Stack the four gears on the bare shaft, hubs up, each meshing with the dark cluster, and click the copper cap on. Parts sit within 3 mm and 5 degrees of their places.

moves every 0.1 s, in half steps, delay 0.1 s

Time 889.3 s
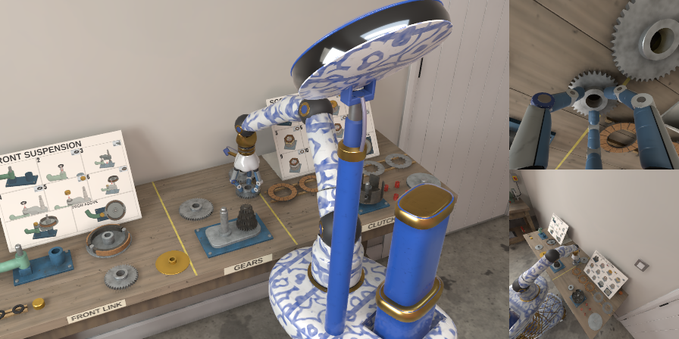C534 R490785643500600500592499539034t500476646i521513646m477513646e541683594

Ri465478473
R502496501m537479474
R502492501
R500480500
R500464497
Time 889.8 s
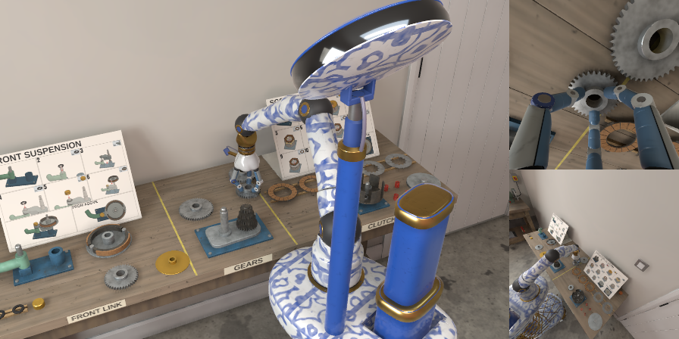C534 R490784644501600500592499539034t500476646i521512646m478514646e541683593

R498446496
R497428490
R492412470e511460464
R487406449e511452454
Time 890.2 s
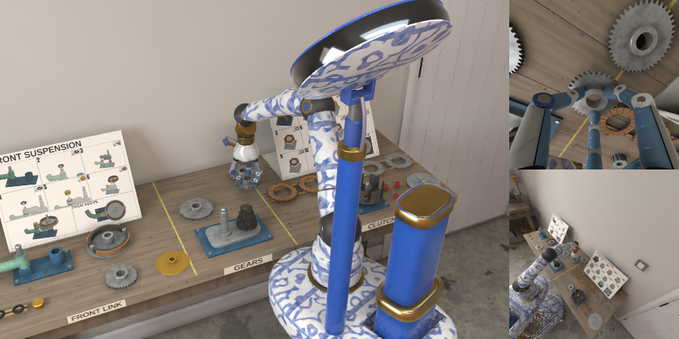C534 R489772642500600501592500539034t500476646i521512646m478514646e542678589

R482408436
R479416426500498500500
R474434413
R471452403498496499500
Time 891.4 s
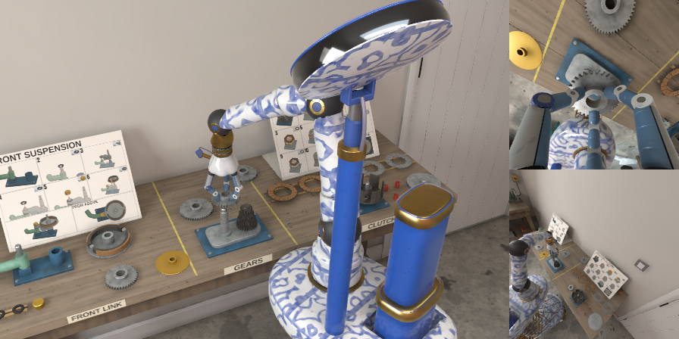C534 R474750586501600501590499543034t500476646i521513646m477513646e541656554

R493498475
hold
hold
hold
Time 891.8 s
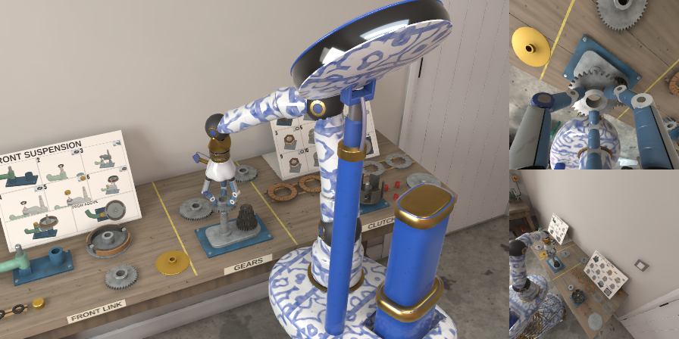C534 R472750581500600501590500544034t500476646i521513646m477513646e541655551

R501506506500502500500
R501512508500504500500
R503512507
R502510501500502500500
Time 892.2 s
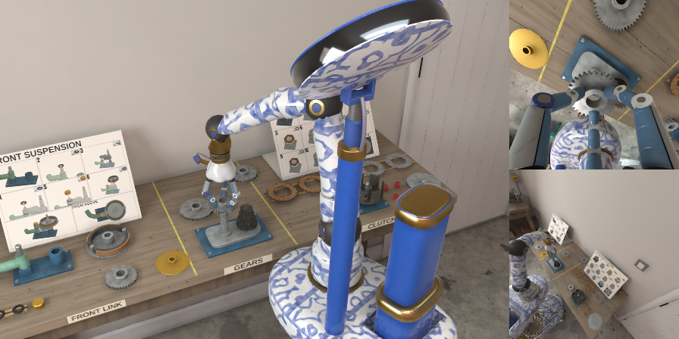C534 R472753582500600500591500542034t500476646i521513646m477513646e541655553

R500512500
R500514500
R500516500
R500518500
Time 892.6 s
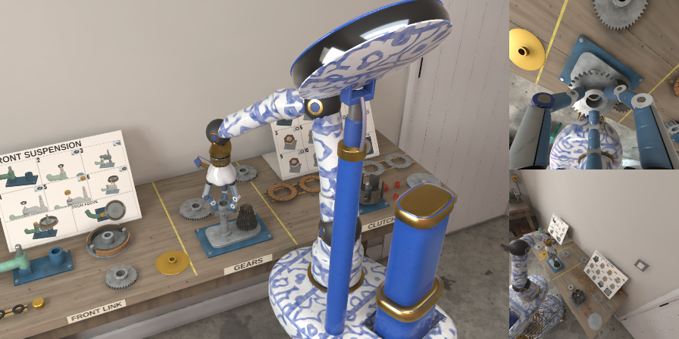C534 R473756583500600500591500542034t500476646i521513646m477513646e540656554

R500520500
R500518500e498506516
R502510501
hold
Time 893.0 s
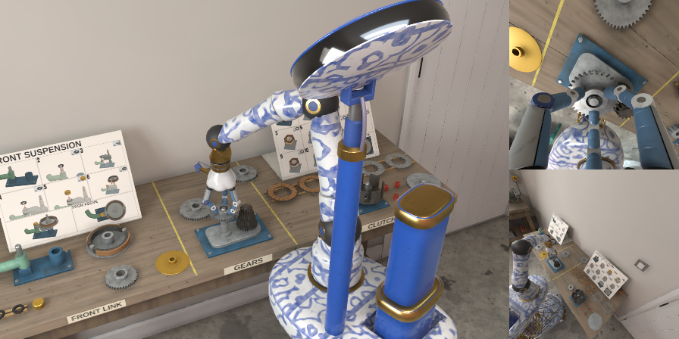C534 R472761582500600500591500542034t500476646i521513646m477513646e539657557

hold
R500514500
R500532500t500529484i465478473m537479474
R500544500
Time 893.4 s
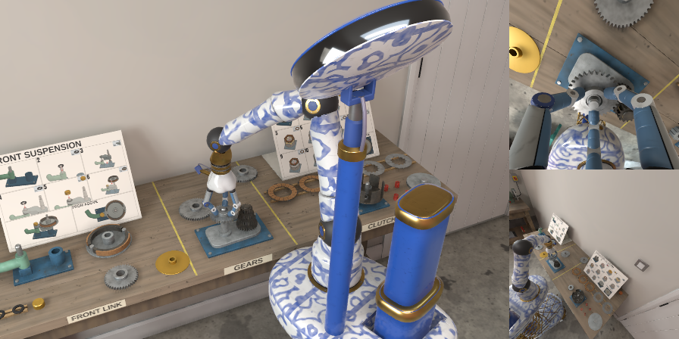C534 R472763582500600501591500542034t500476646i521513646m477513646e539658558

R502544501
R500540503
R500530503
R500516500
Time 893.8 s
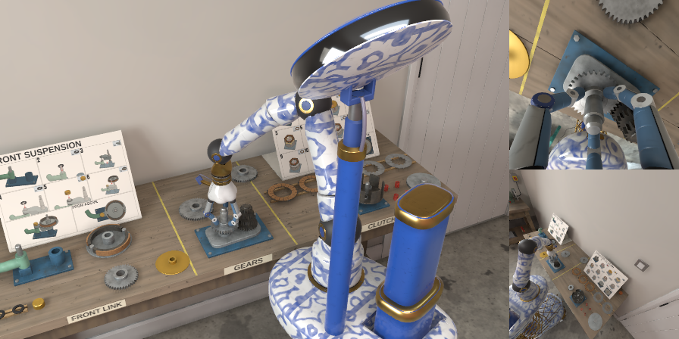C534 R473773582500600500591500542034t500476646i521512646m477513646e535661563

hold
hold
hold
R500504503
R500514503500502500500
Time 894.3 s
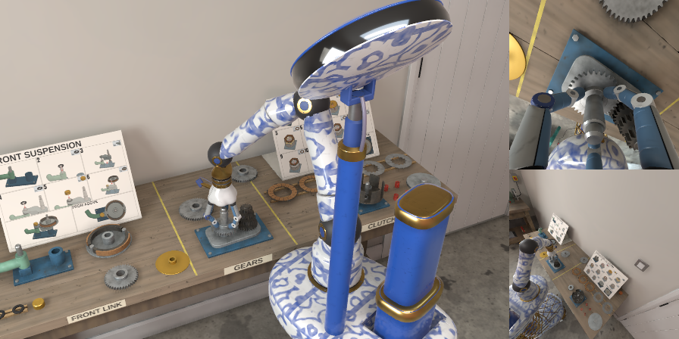C534 R473774582500600500591500542034t500476646i521512646m477513646e534661564

R499518502
R500518500
R502510501
hold
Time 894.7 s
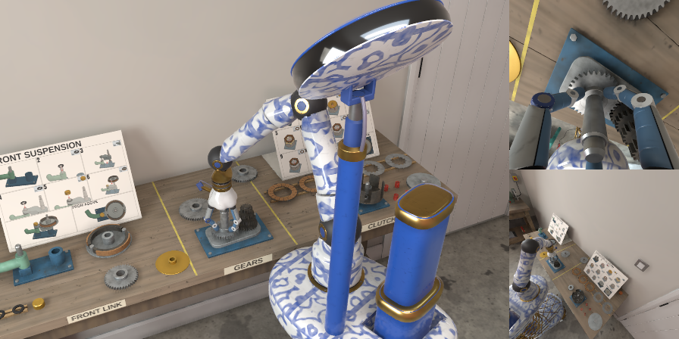C534 R473778582500600500591500541034t500476646i521512646m477513646e533662566

hold
R500504503t500516493i480488489m520488490
R500500503t500501500i499500500m501500500
Rt500499500i501500500m499500500
Rt500499500i501501500m499501500
Rt500499500i501501500m499501500
Rt500498500i502501500m499501500
Rt500493500i507504500m495503500
Rt500492500i506503500m494504500
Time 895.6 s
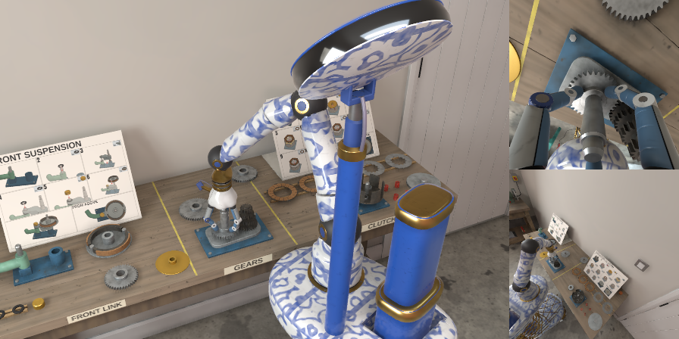C534 R472777583500600500591500541040t500473646i523514646m474514646e533662566

Rt500492500i505503500m494504501
R501496498t500495500i504502500m495504501
R501480498m496503501
R500458500t500501500i501500500m500501500e519488484
